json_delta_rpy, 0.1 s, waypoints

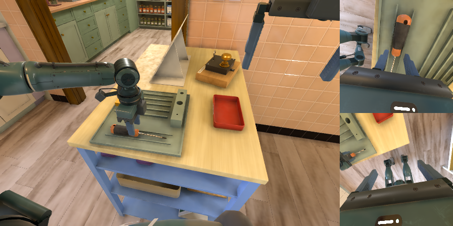R 411 -69 346, 0 0 -100, 0 -100 0, 110. L 436 275 53, 0 5 -100, 99 15 1, 42. Base. Head 19 42. Camera 108 28 469, 70 25 -67, 33 -94 0

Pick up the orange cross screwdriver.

{"right": {"position": {"x": -0.2, "y": 0.1, "z": 0.2}}, "left": {"position": {"x": -0.2, "y": -0.3, "z": -20.6}, "rotation": {"roll": -0.2, "pitch": -0.1, "yaw": -0.2}}, "base": {"forward": -0.2, "left": 0.5, "turn_left": 0.0}, "head": {"pan": -0.1, "tilt": 0.0}}
